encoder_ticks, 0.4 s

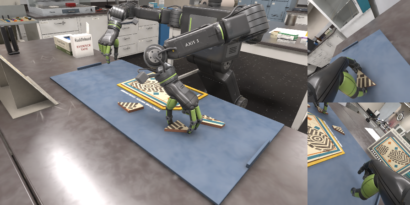R joints 97 64 -92 115 79 -59 27, 483 -215 83, 1 0 -100, 88 48 1, 30, tips 15 15 125, 15 78 125, 6 44 74, -10 40 66, -22 39 60. L joints 106 27 -126 67 93 -101 144, 549 322 26, -1 2 -100, 35 -94 -2, 51, tips 15 -11 125, 24 -77 126, 6 -76 126, -10 -40 65, -21 -39 59. Torso joints 403. Base. Camera 951 663 399, -56 -66 -49, -77 63 2
3157,2774,1004,3359,2948,1380,2351,30,15,15,125,15,78,125,6,44,74,-10,40,66,-22,39,60,3254,2352,617,2814,3102,895,3684,51,15,-11,125,24,-77,126,6,-76,126,-10,-40,65,-21,-39,59,403,0,0,2048

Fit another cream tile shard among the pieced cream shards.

3157,2775,1004,3359,2948,1380,2351,30,15,16,125,15,77,126,6,44,74,-10,40,65,-21,39,60,3258,2352,619,2816,3103,891,3684,35,15,-20,123,23,-72,125,6,-71,125,-10,-40,60,-20,-39,55,403,0,0,2048
